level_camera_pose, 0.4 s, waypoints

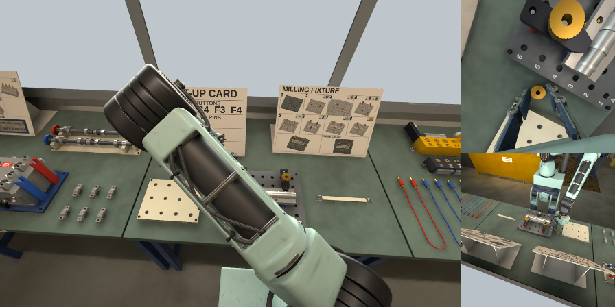R -63 760 437, -1 100 1, 66 1 -75, 40. Base. Camera 786, 0 77 63, 100 0 0
R484690359499600501566501425040 B500500500

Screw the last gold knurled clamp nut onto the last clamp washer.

R484690359499600501566501425028
